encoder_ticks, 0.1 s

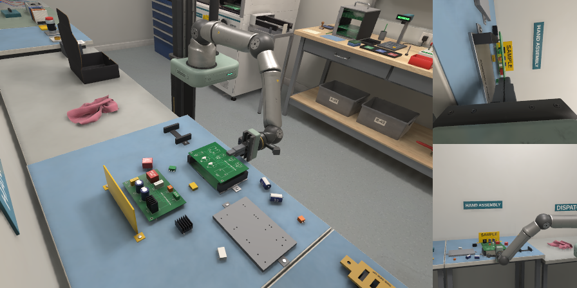R joints -4 80 -23 68 -77 71 -124, 644 -317 898, -1 -100 -1, -1 -1 100, 1. Torso joints 581. Base. Camera 1166 -855 1485, -60 54 -59, 63 78 7
2001,2959,1790,2826,1171,2860,635,1,581,0,0,2048

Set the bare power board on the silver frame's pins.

2000,2963,1790,2826,1171,2860,639,0,581,0,0,2048
